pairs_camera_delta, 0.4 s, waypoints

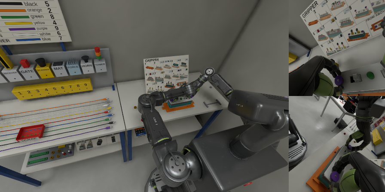R 372 0 1029, -7 70 72, -90 27 -35, 27, tips 16 25 125, 24 67 125, 6 67 124, -10 41 58, -22 40 52. L 209 25 987, -7 69 72, 59 62 -53, 25, tips 14 -26 124, 23 -66 125, 6 -67 125, -9 -40 58, -22 -40 53. Base. Camera 815, 7 -69 -72

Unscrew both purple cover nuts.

R: position x=+2 y=-1 z=+1 rotation rx=-2.0 ry=+19.9 rz=+20.2 grip=+1 thumb thumb_x=+0 thumb_y=+0 thumb_z=+0 index index_x=+0 index_y=+0 index_z=+0 middle middle_x=+0 middle_y=-1 middle_z=+0 ring ring_x=+0 ring_y=+0 ring_z=+0 little little_x=+1 little_y=+0 little_z=+0 | L: position x=+0 y=+0 z=+0 rotation rx=-2.0 ry=+19.2 rz=+20.3 grip=-1 thumb thumb_x=+0 thumb_y=+0 thumb_z=+0 index index_x=+0 index_y=+2 index_z=+0 middle middle_x=+0 middle_y=+0 middle_z=+0 ring ring_x=+0 ring_y=+0 ring_z=+0 little little_x=+1 little_y=+0 little_z=+0 | base forward=+0 left=+0 turn_left=+0.0
